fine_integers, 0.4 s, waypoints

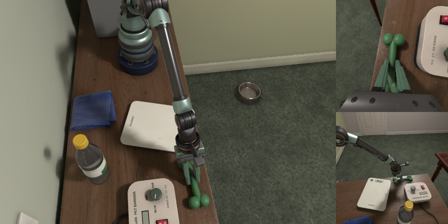R 483 -327 911, 33 -22 -92, -68 -73 -6, 19. Camera 582 -607 1700, -32 47 -82, 82 57 0
48317,-32651,91138,27840,-11093,5987,1891

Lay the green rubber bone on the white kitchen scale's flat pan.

48224,-32592,92445,27852,-11096,5986,1400
